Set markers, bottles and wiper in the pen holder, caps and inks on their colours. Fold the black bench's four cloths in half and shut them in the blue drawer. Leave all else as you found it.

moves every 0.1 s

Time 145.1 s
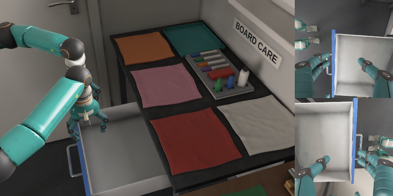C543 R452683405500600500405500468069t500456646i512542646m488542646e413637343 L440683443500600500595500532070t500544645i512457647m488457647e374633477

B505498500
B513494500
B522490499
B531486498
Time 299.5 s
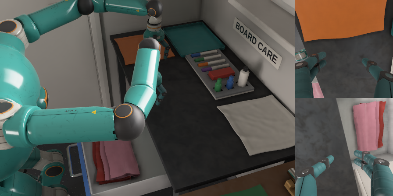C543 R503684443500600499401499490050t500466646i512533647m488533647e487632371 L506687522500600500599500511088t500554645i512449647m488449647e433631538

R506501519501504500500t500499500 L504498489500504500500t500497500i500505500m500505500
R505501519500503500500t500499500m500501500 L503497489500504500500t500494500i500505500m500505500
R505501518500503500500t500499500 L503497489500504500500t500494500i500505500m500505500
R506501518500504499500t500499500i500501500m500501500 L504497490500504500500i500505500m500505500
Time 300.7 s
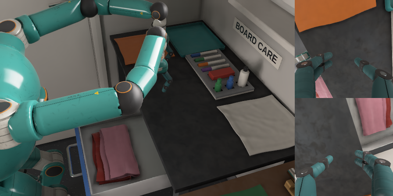C543 R508685463500600500400500503054t500464645i512535647m488535647e485632393 L510684510500600500600500496053t500534645i512465646m488464646e438630530

L500500500t500502500i500500501m500500501
Li500499500m500499500
Lt500504501e499495500
Le500488498
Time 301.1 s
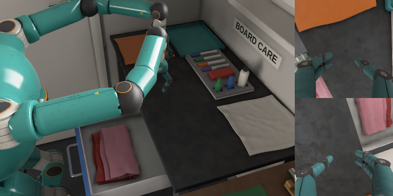C543 R508685463500600500400500504054t500464645i512535647m488535647e485632392 L510685510500600500600500496055t500536645i512465646m488464646e438629530

Le498485498
Le500485497
Re500501500 Le499484495
Le499483494
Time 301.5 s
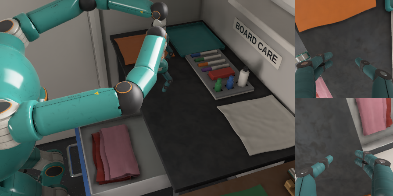C543 R509685463500600500400500504054t500464645i512535647m488535647e485632392 L510685510500600500600500496056t500537646i512464646m488464646e438622529

Le501485493
Re499496501 Le499485492
Le500485492
Le500488493
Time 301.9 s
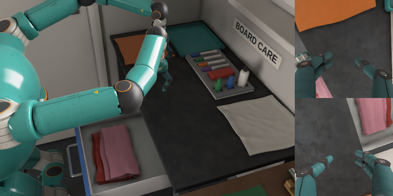C543 R508684463500600500400500504054t500464645i512535647m488535647e485631393 L510684510500600500600500496056t500537646i512464646m488464646e438615526

hold
L500500500
hold
hold
hold
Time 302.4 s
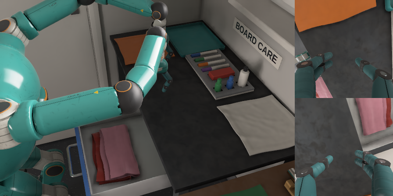C543 R508685463500600500400500504054t500464645i512535647m488535647e485632392 L510684510500600500600500496056t500537646i512464646m488464646e438614525

B503502506
B510507520
B518513537
B524519551
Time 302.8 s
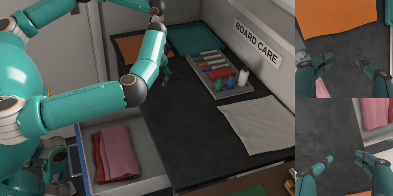C543 R509684475500600500400500498054t500464645i512535647m488535647e490632403 L508684522500600501600500502056t500537646i512464646m488464646e435614533

B528522561
B530523564
B529523562
B526520555
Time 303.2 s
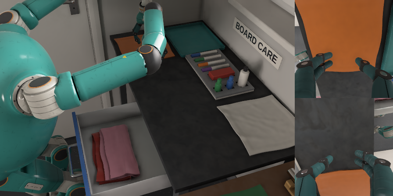C543 R505685515500600500402500479054t500464645i512535647m488535647e500632441 L495685562500600500598500521056t500537646i512464646m488464646e421614558

B520515543
R499499498500500500500 B512509527
B504503510
hold
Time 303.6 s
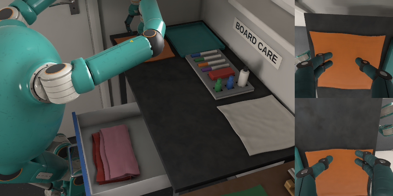C543 R500685534500600499405500470054t500464645i512535647m488535647e502632460 L486685580500600500595500530056t500537646i512464646m488464646e413614568

hold
hold
hold
hold
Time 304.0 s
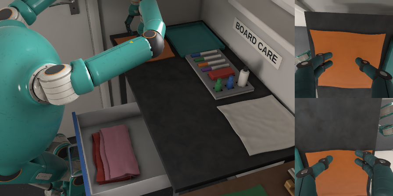C543 R500685533500600500405500470054t500464645i512535647m488535647e502632459 L486685578500600500596500530056t500537646i512464646m488464646e413614568

hold
R500501501 L500501501
R501506505 L499506506
R502511509 L499512510
R502513512 L499514513
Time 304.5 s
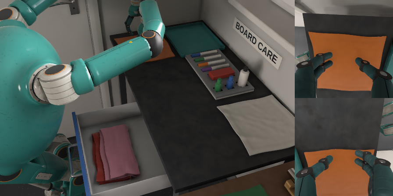C543 R501687535500600500405500470054t500464645i512535647m488535647e501633461 L486687581500600500595500530056t500537646i512464646m488464646e414616569

R503513512 L499514513
R502513512 L499513512500499500500
R502513511501499500500 L499513512
R502512509 L499512511
